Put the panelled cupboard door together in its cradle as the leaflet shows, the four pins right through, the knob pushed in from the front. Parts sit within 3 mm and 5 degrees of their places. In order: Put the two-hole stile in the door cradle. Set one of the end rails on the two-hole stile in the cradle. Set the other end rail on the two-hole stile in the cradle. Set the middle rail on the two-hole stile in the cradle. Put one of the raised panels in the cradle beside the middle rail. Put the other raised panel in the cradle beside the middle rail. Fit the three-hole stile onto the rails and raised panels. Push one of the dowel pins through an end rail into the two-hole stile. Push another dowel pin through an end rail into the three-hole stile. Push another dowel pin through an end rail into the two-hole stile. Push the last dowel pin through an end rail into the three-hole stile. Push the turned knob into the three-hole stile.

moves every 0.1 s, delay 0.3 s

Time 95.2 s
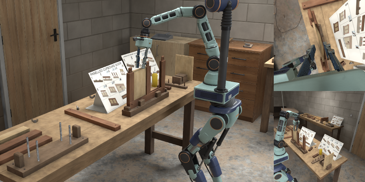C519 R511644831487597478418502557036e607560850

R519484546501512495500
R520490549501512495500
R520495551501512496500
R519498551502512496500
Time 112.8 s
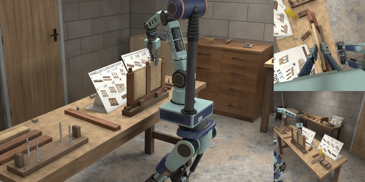C519 R535655868514597521583500444017e551561773

R500506499
hold
hold
R500507499499500500518
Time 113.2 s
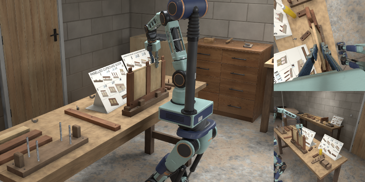C519 R535657868514597522583501444017e550561773

hold
R500504500500500500500
hold
R500499500
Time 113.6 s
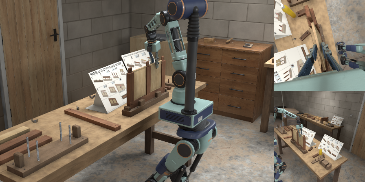C519 R535658868514597521583500444030e550561774

hold
R499492499
R497479495
R493470493500499500500
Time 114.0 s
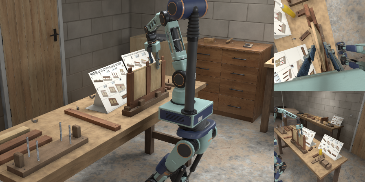C519 R535658868514597522583501444035e550561774

R489467493500498500500
R482469493499496499536
R474470491498493499500
R466474488497490499500
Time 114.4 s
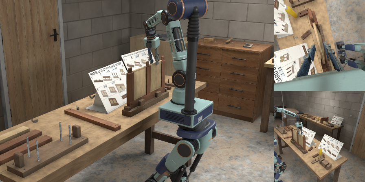C519 R532647865513597522584501446035e553560770

R458480486497487499500
R454490483497486498500
R453498478496485498500
R455505474496484499500
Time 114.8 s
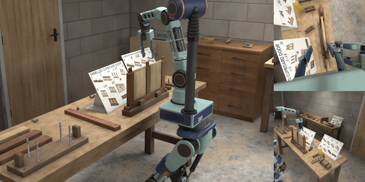C519 R518635860512597521591498459072e551560769

R459511471496484500500
R462515468496485500500
R464518466496486500500
R466521465497486500500
